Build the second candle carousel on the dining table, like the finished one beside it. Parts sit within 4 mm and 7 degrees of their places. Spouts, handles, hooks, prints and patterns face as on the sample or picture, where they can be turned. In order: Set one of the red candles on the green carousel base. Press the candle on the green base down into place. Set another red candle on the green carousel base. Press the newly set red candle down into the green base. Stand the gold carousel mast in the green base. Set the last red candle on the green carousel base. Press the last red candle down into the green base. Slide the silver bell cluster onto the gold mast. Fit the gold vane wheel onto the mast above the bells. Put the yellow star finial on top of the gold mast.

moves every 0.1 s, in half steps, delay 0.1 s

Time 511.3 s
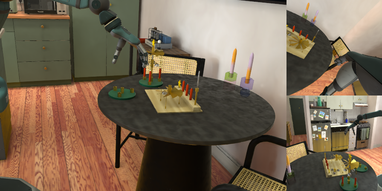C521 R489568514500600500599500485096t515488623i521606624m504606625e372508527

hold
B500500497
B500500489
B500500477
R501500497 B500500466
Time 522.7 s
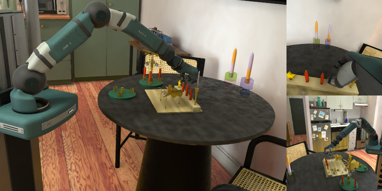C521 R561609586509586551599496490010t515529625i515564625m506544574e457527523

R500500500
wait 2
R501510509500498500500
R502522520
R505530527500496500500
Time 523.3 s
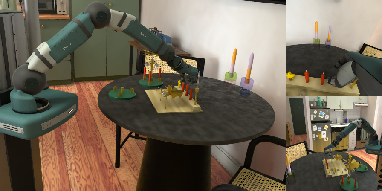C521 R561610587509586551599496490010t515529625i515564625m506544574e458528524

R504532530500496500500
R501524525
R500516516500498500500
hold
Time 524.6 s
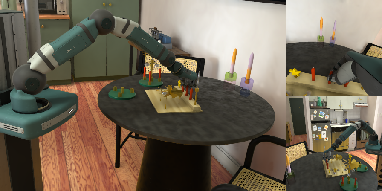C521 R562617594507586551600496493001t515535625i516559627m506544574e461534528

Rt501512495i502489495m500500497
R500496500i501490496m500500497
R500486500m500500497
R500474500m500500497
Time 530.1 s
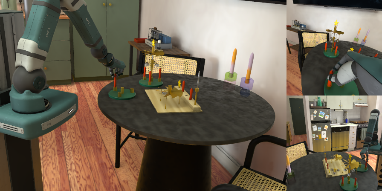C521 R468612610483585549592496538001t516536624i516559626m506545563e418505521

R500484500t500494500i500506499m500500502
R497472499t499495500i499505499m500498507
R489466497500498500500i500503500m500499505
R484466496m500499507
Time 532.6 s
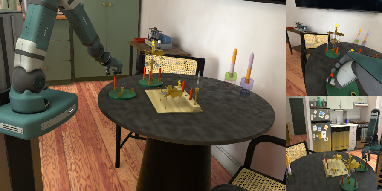C521 R465610609483585551592494540007t516529624i516559624m507544574e416504519

R495548499i496514503
R495552499i496515503
R493554500i495517503
Ri494518503
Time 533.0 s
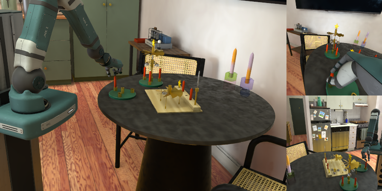C521 R465610609485584552592492539007t516529624i517558624m507544574e417504520

R492552498i494520504
Ri493521504
R493548500i493522504
R493528500i492522503
R493508500i492521502
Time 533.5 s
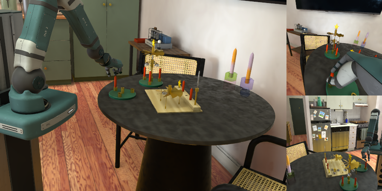C521 R465610609485584552592492540008t516529624i516561625m507544574e417504520

R497504502
R501496502i496505499
R499488491499502503500i501488499
R506484487501504502500i502484498
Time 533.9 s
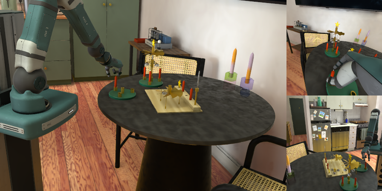C521 R464610608482585549592496540019t516529624i512582627m507544574e416504518

R524486486501508502500i502486498
R543490482503512501500
R568490478505518501500
R591490476508524502500
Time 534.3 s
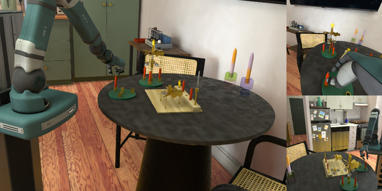C521 R469607605484585551594497534011t516529624i515566625m507544574e415503515

R604492475508526502500i500499500
R610492477507526500500
R610496481509524499500
R611498483509522499500
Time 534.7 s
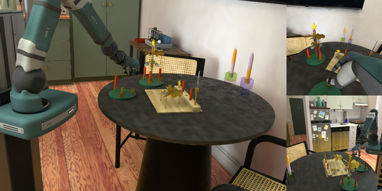C521 R490605601493581558599497516010t516529624i515565625m507544574e422505517

R612500485509522499500
R613502486509522499500
R612504489509520499500
R613506494509518499500
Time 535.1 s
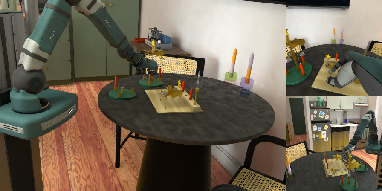C521 R514605599503577564600497500010t516529624i515565625m507544574e433510521

R612508496509516499500
R611510499508516498500
R606510502508514498500
R597512503508512498500
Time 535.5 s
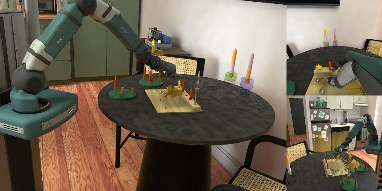C521 R539606599510573567599498487010t516529624i515565625m507544574e445518525

R576512503506508499500
R556510504504506500500
R531508505
R514506503
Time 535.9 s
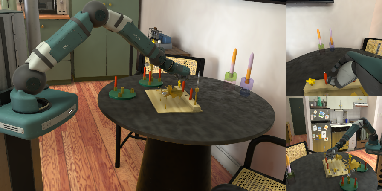C521 R556608601515570569598498481010t516529624i515565625m507544574e455528528

R504502502
hold
hold
hold
R502510508
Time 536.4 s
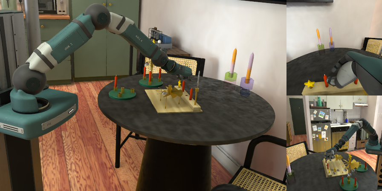C521 R557609602515570570598498480010t516529624i515565625m507544574e456530529

R506522518502498499500
R506530526
R507530528500496500500
R503524521
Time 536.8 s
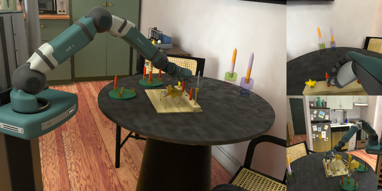C521 R558613605515569570598498481010t516529624i515565625m507544574e458533531

R503514512
R501506506
hold
hold
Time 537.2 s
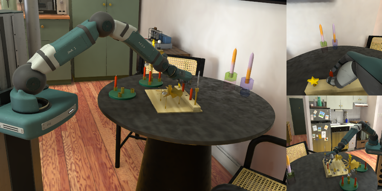C521 R559617609514570570598498483010t516529624i515565625m507544574e460537533

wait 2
Rt500505500i501495500
R499498498
Ri501495500
Rt499505500i500495500
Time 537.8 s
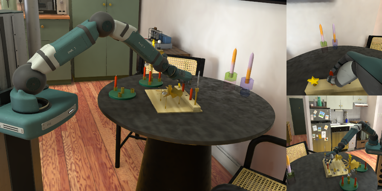C521 R559617608514570570598498483004t516533624i516561625m507544574e460537533

Ri500495500
Rt500501500i500498500
Rt501504498i501495498m500499499
Rt501508497i502492497m500500497
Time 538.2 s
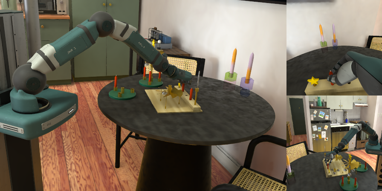C521 R559617608514570570598498483002t515534625i516559626m507544574e460537533

R500498500t501511496i502490496
R500486500m500500497
R500474500m500500497
R500462500i501490497m500500497
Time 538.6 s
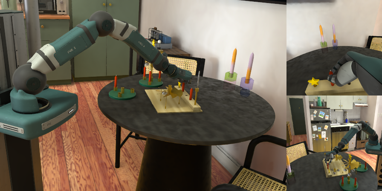C521 R559615608514570570598498483000t516535624i516558625m507544571e460536533

R499456498m500500497
R493462500499498498500
R483476499m500500497
R463476496499496498500
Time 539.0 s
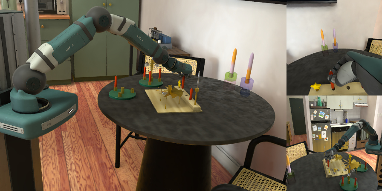C521 R558607608514570570599497483000t516535624i516558626m507544568e457532531

R439470495499494498500
R418464495499492498500m500500497
R405468496499490498500
R399476495499490498500
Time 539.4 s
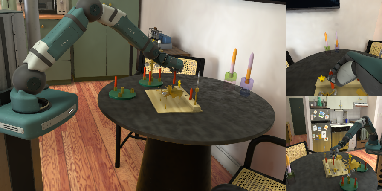C521 R544600607512570570599495488001t516535624i516558626m507544565e449523528

R396484497499488498500
R394492498498488501500
R392502499498488501500
R394512498501488502500
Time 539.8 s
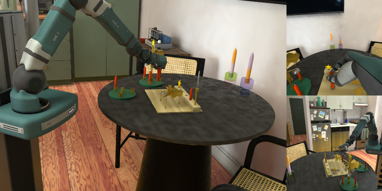C521 R521597605507570571600494496001t516535624i516558626m507544563e436512523

R396520501501488502500
R403528502500490504500
R415534502500490504500
R435532504500492504500
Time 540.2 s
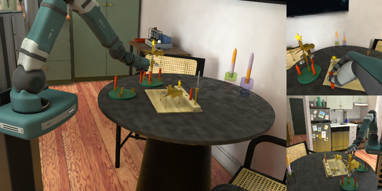C521 R500602605501570571600496503001t516535624i516558626m507544563e427507520

R453528503500494504500
R473522502
R488516503
R495508503
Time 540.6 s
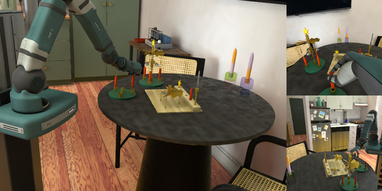C521 R491608605497570572600497507001t516535624i516558626m507544563e425507521

hold
hold
hold
R504502500
R506504499
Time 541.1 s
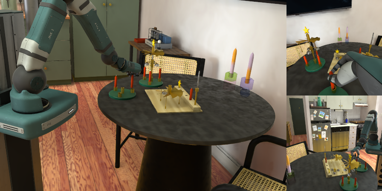C521 R491609605496570572600498507001t516535624i516558626m507544563e426507522

R503504498
R502506499
R500508500
R500510500
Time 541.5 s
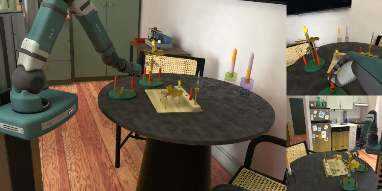C521 R492610605497570571600498507001t516535624i516558626m507544563e427508522

R499510498
R500508500
R500506500
hold
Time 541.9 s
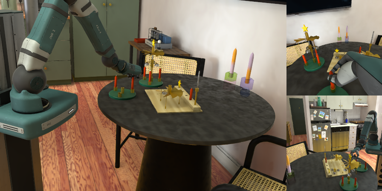C521 R492611605497570572600497507000t516535624i516558626m507544563e428508523

hold
hold
R500506500t500511497i502487495m500501499
R500508500500500500500t500512497
R500508500
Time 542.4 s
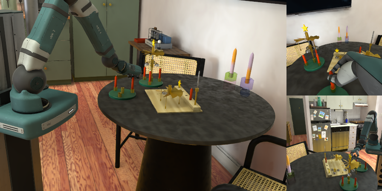C521 R492612605497570572600497507001t516535624i516557625m507545563e428509524

R500510500t500513496
Rt499512496
hold
hold
R500502500t499506498i501494498
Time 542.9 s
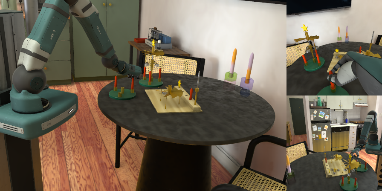C521 R492612605497569572600497507001t517535624i516557625m507545563e428509524

R500500500t501500500i500499500
R500498500t500498500i500502500
R500494500t500496500i499504500
R500484500t499495500i499506500m500500502
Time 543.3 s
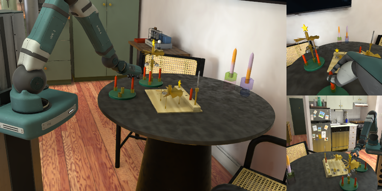C521 R492612605497570572600497507004t517533625i516559626m507545563e428509524

R497474499m500497504
R490468499500498500500t499498500m500499505
R482470501i500501500m500498505
R482480501500496500500m499500507
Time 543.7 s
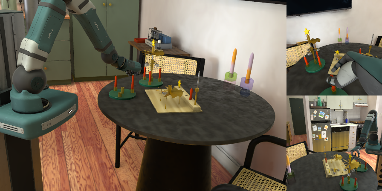C521 R490606605496570572600497508009t516529624i515564626m507543567e425507521

R485492502
R489498502m499501504
hold
Rm500501502
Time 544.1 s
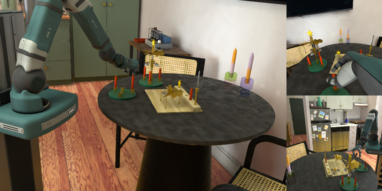C521 R487604605495570572600497509010t516529624i515564626m506543573e422505519

Rm500500501
hold
R500506500
R498512501
R497514499
R499514498
